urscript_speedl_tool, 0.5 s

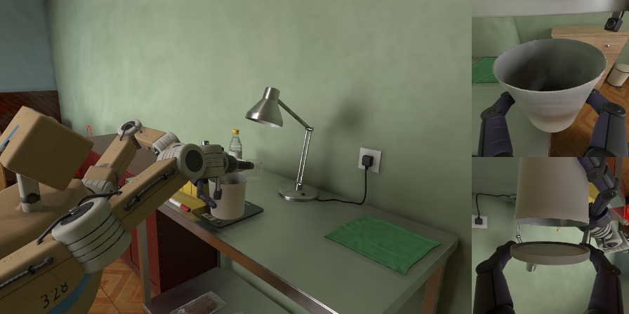R -20 278 887, 16 32 94, -99 0 16, 111, tips 0 -65 147, 0 63 147. L -21 382 892, 67 35 -65, -70 0 -72, 93, tips 0 57 146, 0 -53 147. Camera 535, 0 28 96, 100 -1 0

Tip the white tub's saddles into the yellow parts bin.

speedl(in_tool([-0.003, -0.038, -0.028, 0.10, 0.02, 0.03]), a=5) # right
rq_move(60) # right
set_thumb([0.000, 0.000, 0.000]) # right
set_index([0.000, 0.000, 0.000]) # right
speedl(in_tool([0.001, 0.000, 0.000, 0.00, 0.00, 0.00]), a=5) # left
rq_move(96) # left
set_thumb([0.000, 0.000, 0.000]) # left
set_index([0.000, 0.000, 0.000]) # left
